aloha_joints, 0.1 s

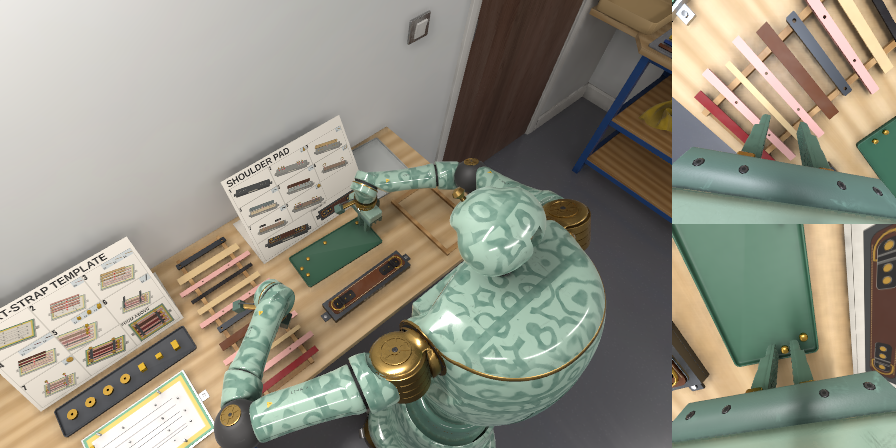R joints 71 15 -82 69 -144 99 117, 528 -82 24, 0 0 -100, 100 -7 0, 18. L joints 74 73 -87 123 92 -94 116, 399 352 98, 14 11 -98, 57 -82 -1, 38. Torso joints 352. Base. Camera -77 474 1277, 44 -32 -84, -62 -78 -3
[1.293, 1.272, -1.513, 2.142, 1.611, -1.635, 2.022, 0.35, 1.232, 0.267, -1.425, 1.212, -2.515, 1.735, 2.045, 0.17, 0.352, 0.000, 0.000, 0.000]

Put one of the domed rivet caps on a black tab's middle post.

[1.293, 1.272, -1.513, 2.142, 1.610, -1.635, 2.021, 0.35, 1.218, 0.258, -1.425, 1.191, -2.518, 1.715, 2.043, 0.17, 0.352, 0.000, 0.000, 0.000]
